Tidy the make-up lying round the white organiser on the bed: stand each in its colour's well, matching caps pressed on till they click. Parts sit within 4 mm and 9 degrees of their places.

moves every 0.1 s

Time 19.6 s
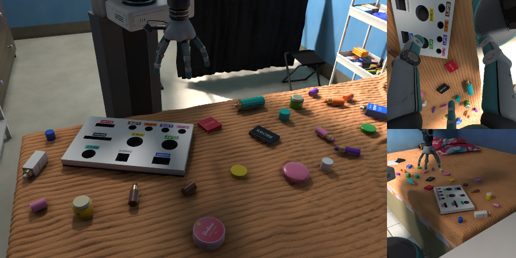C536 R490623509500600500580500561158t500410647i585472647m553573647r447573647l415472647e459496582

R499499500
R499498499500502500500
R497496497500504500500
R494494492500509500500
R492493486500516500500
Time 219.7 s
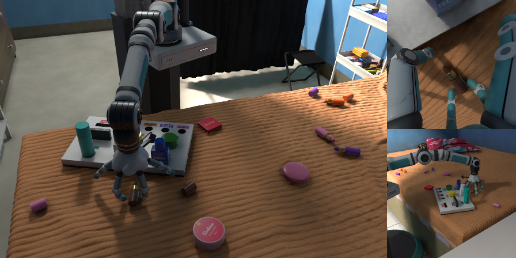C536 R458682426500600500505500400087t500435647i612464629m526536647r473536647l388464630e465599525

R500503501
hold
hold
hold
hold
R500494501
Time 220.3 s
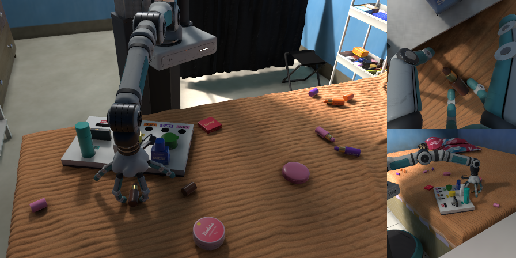C536 R458683426500600500505500400087t500435647i612464629m526536647r473536647l388464630e465599525

R500490502500501500500
R500486503
R500485506501500500500
R500485512504500500500
R499487517506500500500
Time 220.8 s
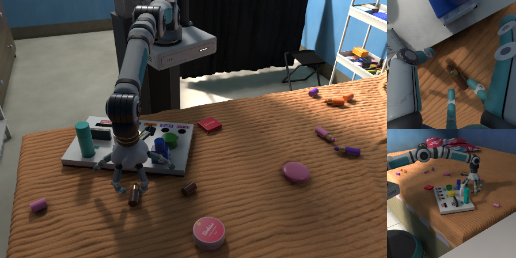C536 R458676429500600504504504400087t500435647i612464629m526536647r473536647l388464630e465594526

R499490515506500500500
R500491510
hold
R500497502501500500500
hold
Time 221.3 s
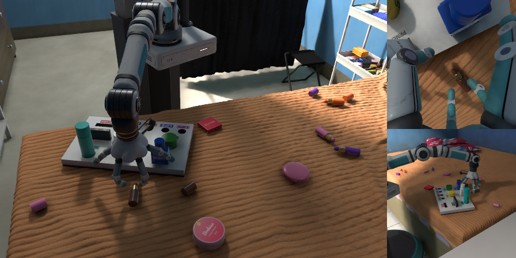C536 R457674433500600509504509400087t500435647i612464629m526536647r473536647l388464630e465592527

hold
Rt500490500i499500500m498497500r503497500
Ri488504509
Rt500477495i484505512
Rt500473491i484505511
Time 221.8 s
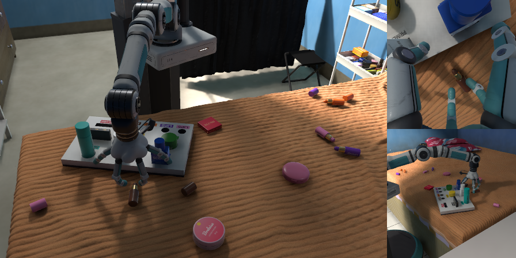C536 R457674433500600509504509400094t500418645i601467638m524534647r476533647l388464630e465592527

Rt500476492i483506510
Rt500484494i484505508
Rt500489496i486505506
Rt500490495i490503503
Rt500491496i493502502
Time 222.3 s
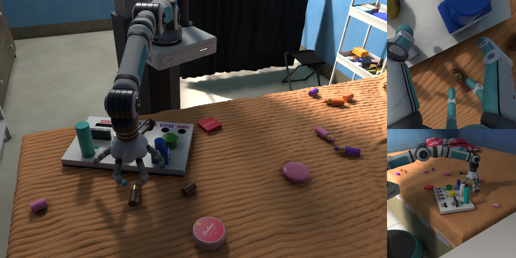C536 R457674433500600509504509400111t500392635i581474647m524533647r476533647l388464630e465592527

Rt500491495i494502501
Rt500492496i494502501
Rt500492494i495502500
R500500502t500491493i495502500
R500504502t500493494i495502500
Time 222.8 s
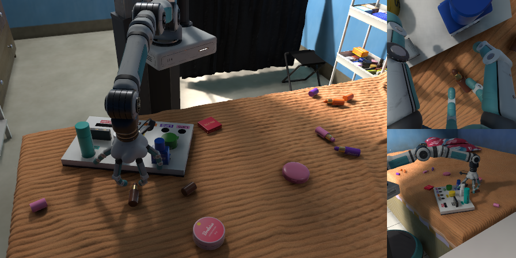C536 R457674433500600509504509400120t500378626i572477648m524533647r476533647l388464630e465592527

R500509501i495502500
R501514501t500500499i495502499
R501516501t500501501i495501499
R500513501t500501500i495501499
R500509501t500498498i495501499
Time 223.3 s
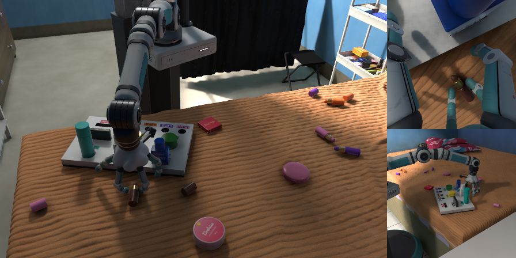C536 R457682433500600509504509400120t500378626i565479647m524533647r476533647l388464630e465595526

R500504501t500499499
Rt500497497
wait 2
Rm495493501r505493501
hold
Rm495492501r505492501
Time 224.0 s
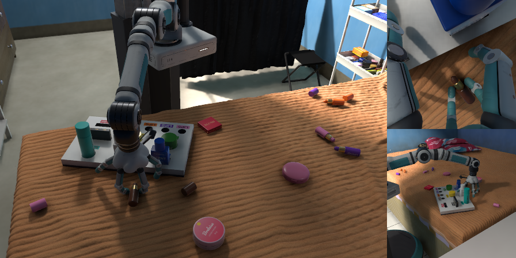C536 R457683433500600509504509400114t500377624i562480647m521529648r479529648l388464630e465596526

Rm493491499r506491499
hold
Rm496495499r504495499
Rm497496499r503496499
Rm496495499r505496499
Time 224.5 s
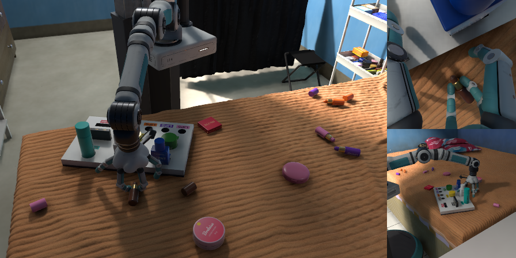C536 R457683433500600509504509400101t500377624i562480647m516521647r484521647l388464630e465596526

Rm494495498r506496498
Rm493496497r508496497
Rm492498497r508498497
Rm491500496r509500497
hold
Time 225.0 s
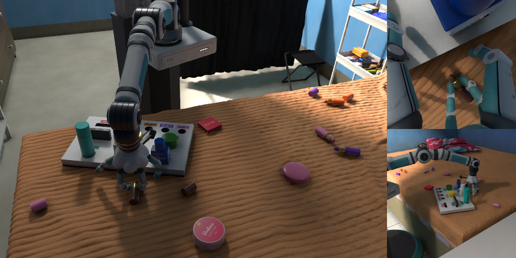C536 R457683433500600509504509400097t500377624i562480647m515517646r485518646l388464630e465596526

R500495501
R500490501
R500484501
R500478501
R500470502499500500500
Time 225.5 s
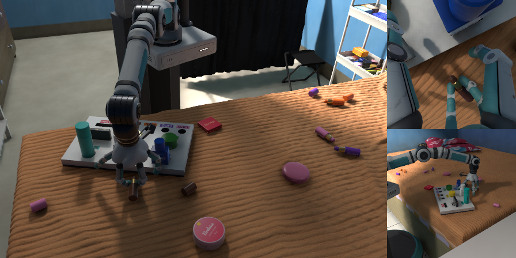C536 R457677433500600509504509400098t500377624i562480647m515518645r485519646l388464630e465593527

R500464502497500500500
R500461502495500500500
R500462502494500500500
R500471502495500500500
R500482501
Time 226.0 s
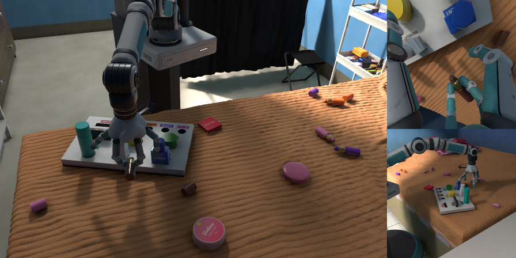C536 R457658433500600500504500400098t500377624i562480647m515518645r485519646l388464630e465578533

R501492500
hold
hold
hold
hold
B502504500
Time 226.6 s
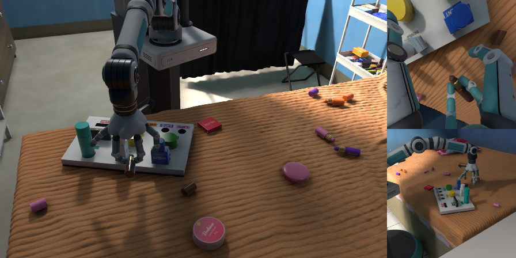C536 R458657433500600500504500400098t500377624i562480647m515518645r485519646l388464630e465577533

B504512500
R501498502499500500500 B507520500
B510528500
B512535501
B514542501
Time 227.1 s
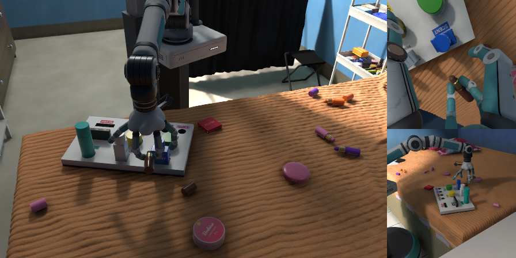C536 R472657437500600500504500400098t500377624i562480647m515518645r485519646l388464630e478576537

B517548501
B519553501
B520557501
B521561500
B522563501
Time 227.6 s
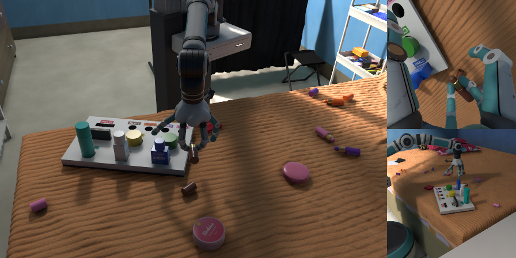C536 R504657448500600500505500400098t500377624i562480647m515518645r485519646l388464630e508576547

B523565501
B523565501
B523564501
B522563501
B521561501
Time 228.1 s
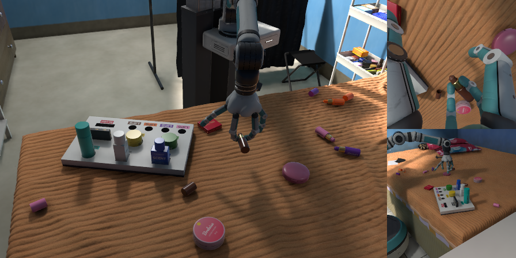C536 R541657459500600500505500400098t500377624i562480647m515518645r485519646l388464630e544577558

B520557501
B518552501
B516546500
B514540500
B512534501
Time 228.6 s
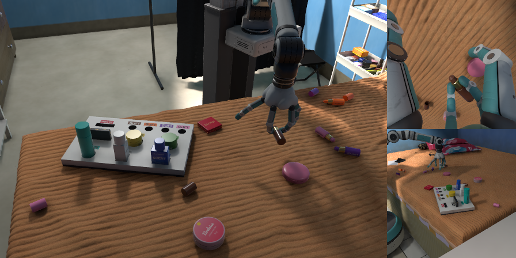C536 R567657468500600500505500400098t500377624i562480647m515518645r485519646l388464630e572576568

B509526501
B507518500
B504510500
hold
hold
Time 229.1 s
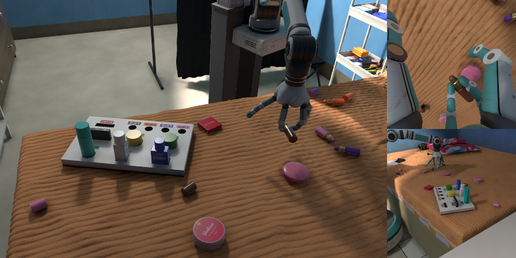C536 R575657470500600500505500400098t500376624i562480647m515518645r485519646l388464630e581576571

R498495503500502498500 B500500500
R498492505500504496500
R496492507500508493500
R493496509501513488500
R489500509502518484500
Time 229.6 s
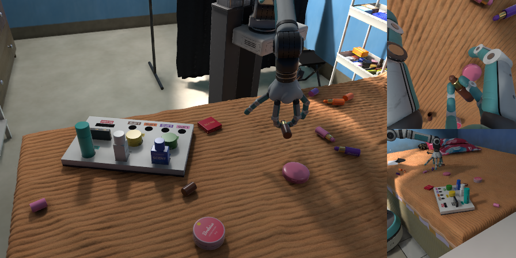C536 R573655473514599500489501401098t500376624i562480647m515518645r485519646l388464630e577574572

R487502507501521481500
R486502506501522480500
R484500504501523481500
R483500502501523481500
R482498501501522481500
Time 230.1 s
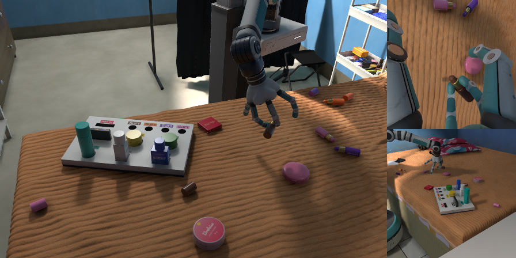C536 R565655474547588488451515414098t500376624i562480647m515518645r485519646l388464630e565573575

R479497500501522481500
R477496499501523481500
R474495498501523481500
R472494498501523481500
R468493498500523481500
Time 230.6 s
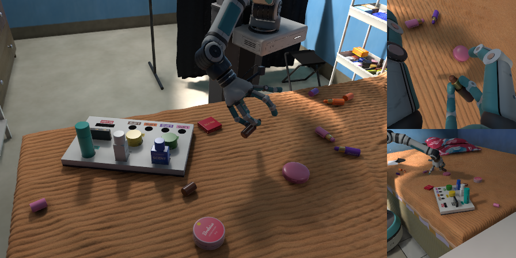C536 R551653472565568465428539442098t500376624i562480647m515518645r485519646l388464630e554574579

R465493498500523481500
R462492498500522481500
R461493499499522481500
R458493501499522482500
R455493503499522482500
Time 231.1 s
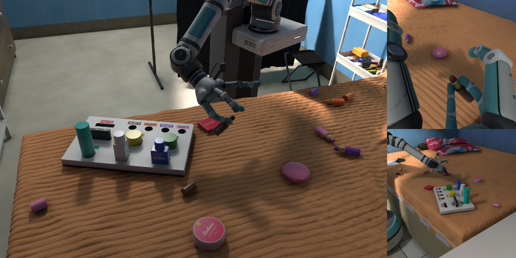C536 R529648470564544437429565473099t500376624i562480647m515518645r485519646l388464630e543575584

R452493504499522482500
R451495506499521482500
R450496509498521482500
R449497511498521483500
R449498513498520483500
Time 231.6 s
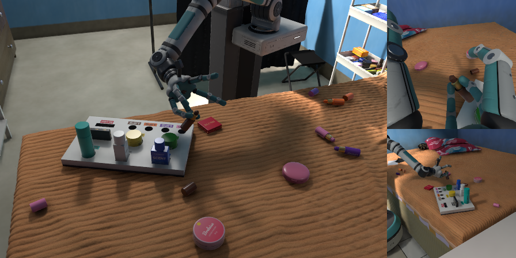C536 R501646474545523413450586497099t500376624i562480647m515518645r485519647l388464630e533577591

R448499515497519484500
R448501518497519484500
R448501521497519484500
R449503523496519485500
R450506525496519486500
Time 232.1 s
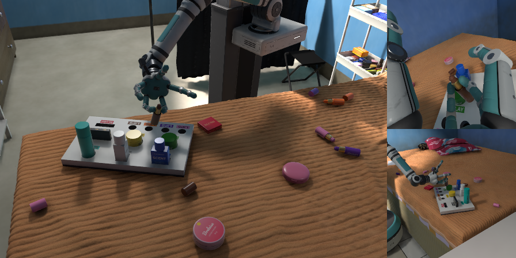C536 R471647485516507401479598504099t500376624i562480647m515518645r485519647l388464630e525580597

R451509527496518486500
R453510528496517486500
R461512526496515488500
R469513523497512491500
R481511515498508495500
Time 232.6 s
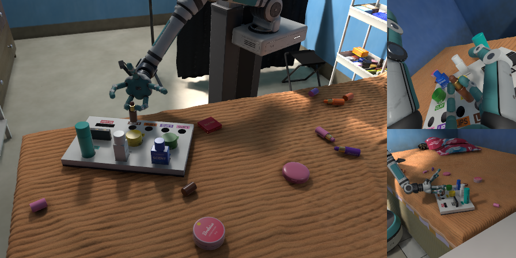C536 R448653498489500401502600500099t500376624i562480647m515518645r485519647l388464630e518585603

R490509508499504498500
R498505503499501499500
hold
R501499500
hold
R501500500
R502504500499501500500
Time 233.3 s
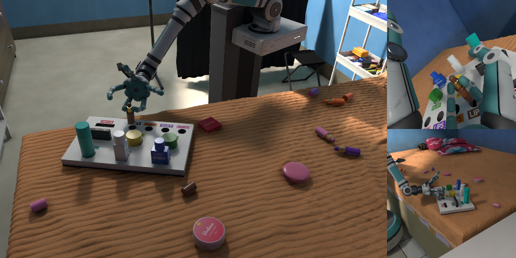C536 R446656500487499401503600499099t500376624i562480647m515518645r485519647l388464630e517587603

R502509500
R502512499499500500500
R501511499
R501510500499500500500
R501508500
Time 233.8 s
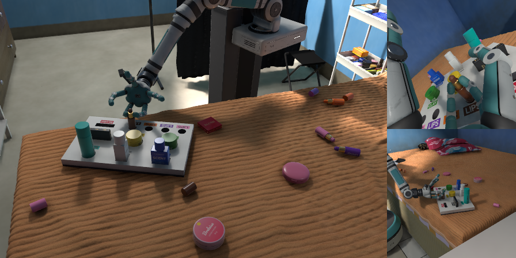C536 R447662499487497401503600497099t500376624i562480647m515518645r485519647l388464630e516592602

R501506499502500500500
R501506498504500499500
R500504498507500499500
R500503497509499499500
R500501498508499499500
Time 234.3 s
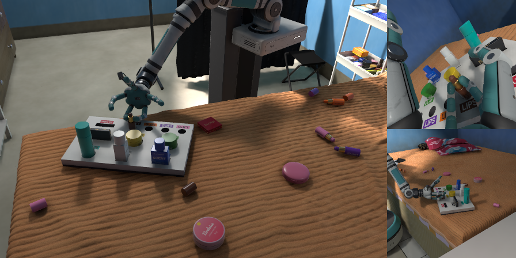C536 R446665498487507401505600506099t500376623i562480647m515518645r485519647l388464630e516591602

R501501499507500499500
R501501500
hold
hold
hold
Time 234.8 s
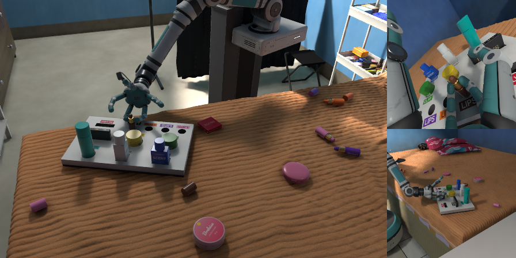C536 R446666498488513402506599512099t500376623i562480647m515518645r485519646l388464630e517589602

hold
hold
R502500500
hold
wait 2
Rm505506499r495506499
